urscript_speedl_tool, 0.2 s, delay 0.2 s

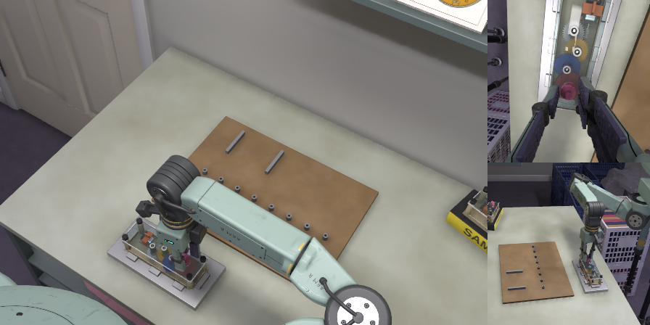R -110 1066 579, 0 100 -1, 39 1 92, 27. Base. Camera 1148, 0 80 61, 100 -1 0

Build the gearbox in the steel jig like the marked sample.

speedl(in_tool([0.002, 0.002, -0.046, 0.00, 0.00, 0.00]), a=5)
rq_move(195)
set_base([0.000, 0.000, 0.00])
